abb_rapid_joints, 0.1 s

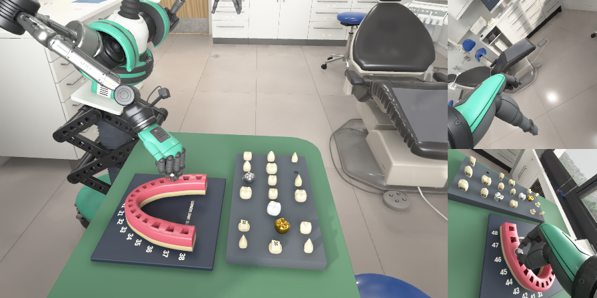R joints 49 137 -60 126 85 -23 45, 378 -541 73, 0 0 -100, 88 -47 0, 1, tips 11 35 124, 16 57 125, 7 45 62, -10 43 56, -22 42 51. L joints 8 76 60 118 87 -105 16, 408 434 279, 0 0 -100, -100 0 0, 96, tips 15 12 123, 21 -106 124, 4 -106 125, -13 -107 122, -28 -104 102. Torso joints 114. Base. Camera 584 -1186 584, -10 83 -55, 99 11 -1
T_ROB_R: MoveAbsJ [49.1,137.4,-60.2,126.0,84.7,-23.2,45.4], vmax, fine, tool0;
T_ROB_R: g_MoveTo 1.1;
T_ROB_R: Set_thumb [10.5,34.7,123.9];
T_ROB_R: Set_index [16.0,56.6,125.1];
T_ROB_R: Set_middle [6.7,45.0,62.2];
T_ROB_R: Set_ring [-10.3,43.0,55.9];
T_ROB_R: Set_little [-22.1,42.0,50.5];
T_ROB_L: MoveAbsJ [8.4,75.6,59.7,118.3,86.9,-105.1,16.4], vmax, fine, tool0;
T_ROB_L: g_MoveTo 96.0;
T_ROB_L: Set_thumb [15.0,12.0,123.1];
T_ROB_L: Set_index [21.1,-105.7,124.2];
T_ROB_L: Set_middle [4.0,-106.2,125.3];
T_ROB_L: Set_ring [-12.5,-106.9,121.5];
T_ROB_L: Set_little [-28.1,-104.4,102.2];
Set_torso [113.9];
Set_base [0.0,0.0,0.0];

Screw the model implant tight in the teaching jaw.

T_ROB_R: MoveAbsJ [49.1,137.5,-60.1,126.1,84.7,-23.4,45.6], vmax, fine, tool0;
T_ROB_R: g_MoveTo 0.0;
T_ROB_R: Set_thumb [10.6,33.6,123.9];
T_ROB_R: Set_index [16.0,57.6,125.1];
T_ROB_R: Set_middle [6.6,45.1,62.2];
T_ROB_R: Set_ring [-10.5,43.0,55.1];
T_ROB_R: Set_little [-21.5,41.5,50.8];
T_ROB_L: MoveAbsJ [8.4,75.5,59.7,118.3,86.9,-105.1,16.3], vmax, fine, tool0;
